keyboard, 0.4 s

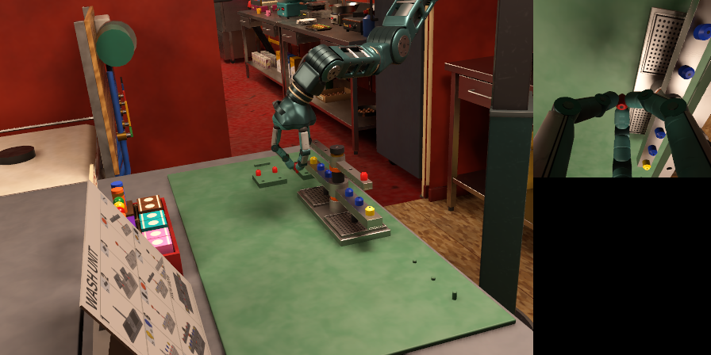R 33 455 1233, -1 100 0, 99 1 -10, 9, tips 0 -14 152, 11 6 151, -11 6 152. Base. Camera 1487, -3 37 93, 100 9 0

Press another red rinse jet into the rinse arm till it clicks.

> d57 r44 s50 j1 x9 index 1 -1 1 middle -1 -1 0
